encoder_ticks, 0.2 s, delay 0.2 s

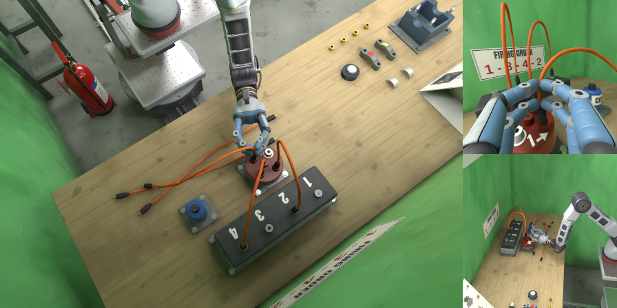R joints -11 45 126 -140 86 -91, 927 -43 146, 87 -49 6, -48 -87 -9, 0, tips 19 -8 145, 18 8 144, -18 9 144, -18 -8 144. Torso joints 394. Base. Camera 1145 -248 926, -29 18 -94, 56 83 -2
1927,2558,3481,452,3029,1017,0,19,-8,145,18,8,144,-18,9,144,-18,-8,144,394,0,0,2048

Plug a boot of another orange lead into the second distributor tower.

1928,2560,3480,452,3027,1017,13,19,-17,146,18,17,146,-18,17,146,-18,-17,146,394,0,0,2048
